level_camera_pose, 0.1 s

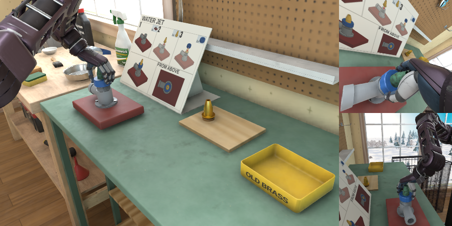R -261 391 1012, 0 100 0, 99 0 -14, 52, tips 12 8 105, 18 73 105, 3 72 105, -11 66 102, -24 67 91. Base. Camera 515, -3 47 88, 100 7 0
R435598503500600500599500486052t500500500i500500500m500500500r500500500l500500500 B500500500

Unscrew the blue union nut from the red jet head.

R435598503500600500600500492038t501511499i499492500m501495500
